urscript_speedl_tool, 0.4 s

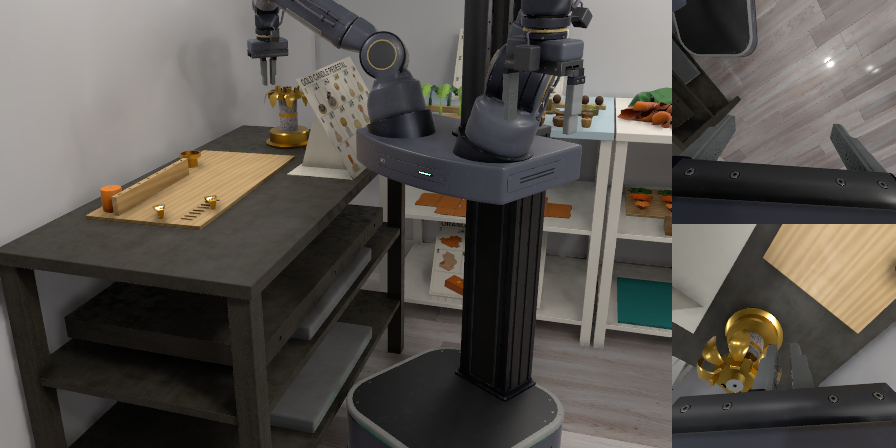R -209 362 2170, -4 100 7, -92 0 -40, 13. L 305 252 1102, 0 100 0, 54 0 -84, 110. Base. Camera 581, -1 35 94, 100 3 0

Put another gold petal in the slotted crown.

speedl(in_tool([0.226, 0.146, 0.041, 0.03, -0.17, -0.68]), a=5) # right
rq_move(218) # right
speedl(in_tool([0.000, 0.000, 0.000, 0.00, 0.00, 0.00]), a=5) # left
rq_move(0) # left
set_base([0.000, 0.000, 0.000])
